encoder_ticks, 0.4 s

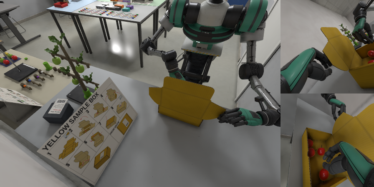R joints 42 33 -41 111 53 -72 -4, 485 -41 893, 5 3 -100, 58 81 5, 4, tips 15 37 124, 23 56 125, 6 55 124, -10 40 66, -22 39 59. L joints 41 16 9 63 94 -81 -80, 617 189 933, 32 -70 -64, -27 59 -77, 5, tips 15 -37 124, 23 -56 125, 6 -57 125, -10 -40 66, -22 -39 60. Torso joints 253. Base. Camera 1045 14 1497, -57 -33 -75, -44 90 -6
2530,2425,1576,3309,2646,1226,2000,4,15,37,124,23,56,125,6,55,124,-10,40,66,-22,39,59,2510,2228,2145,2762,3113,1128,1134,5,15,-37,124,23,-56,125,6,-57,125,-10,-40,66,-22,-39,60,253,0,0,2048

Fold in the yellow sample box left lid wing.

2571,2416,1560,3252,2792,1182,1807,5,15,37,124,24,56,126,6,56,125,-10,40,67,-21,39,60,2511,2228,2146,2761,3114,1127,1132,5,15,-36,124,23,-56,125,7,-56,125,-10,-40,66,-21,-39,60,253,0,0,2048
